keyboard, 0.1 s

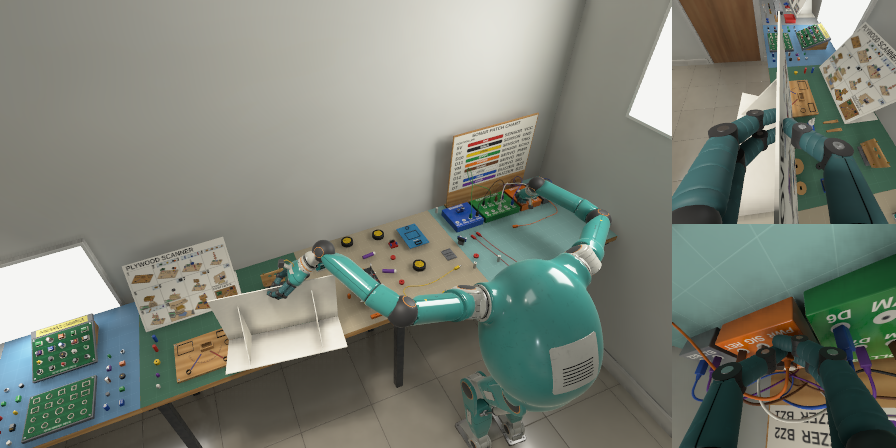R 836 1429 1730, 10 82 56, -99 6 9, 0, tips 0 -4 142, 12 -4 141, -12 14 149. L -302 1089 930, -78 62 -11, -16 -2 99, 0, tips 0 5 145, 12 -11 145, -12 -6 145. Base. Camera 2305, -6 66 75, 100 8 0

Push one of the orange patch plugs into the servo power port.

R> a1 r1 thumb 0 -7 2 index 0 4 1 middle 0 9 2
